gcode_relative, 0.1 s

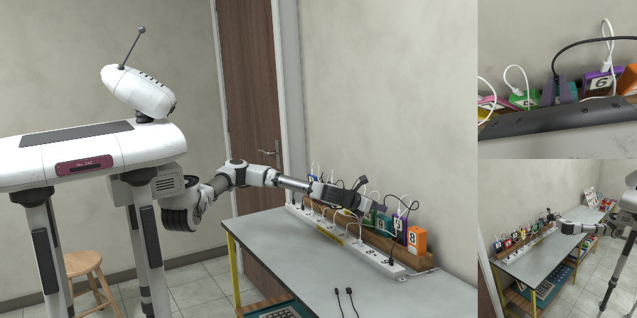R 964 -13 155, 91 0 -42, -1 -100 0, 9. Base. Camera -45 -1393 822, 32 91 -26, 93 -35 -10

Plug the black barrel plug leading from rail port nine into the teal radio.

G91 G1 X-1.0 Y0.9 Z-2.5 A0.0 B0.0 C0.0 S0.0
